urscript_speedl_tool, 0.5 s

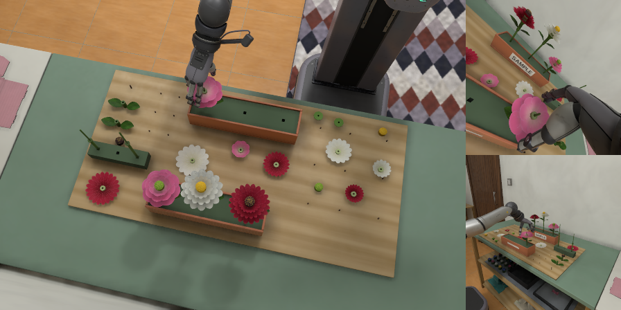R -85 912 488, 0 100 -1, -46 -1 -89, 81, tips 12 -8 104, 20 86 105, 5 87 105, -9 34 55. Base. Camera 1859, -1 95 32, 100 1 0

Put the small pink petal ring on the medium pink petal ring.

speedl(in_tool([0.117, 0.050, -0.034, 0.00, -0.01, 0.35]), a=5)
rq_move(0)
set_thumb([0.000, 0.000, 0.000])
set_index([0.000, 0.000, 0.000])
set_middle([0.000, 0.000, 0.000])
set_ring([0.000, 0.000, 0.000])
set_base([0.000, 0.000, 0.000])
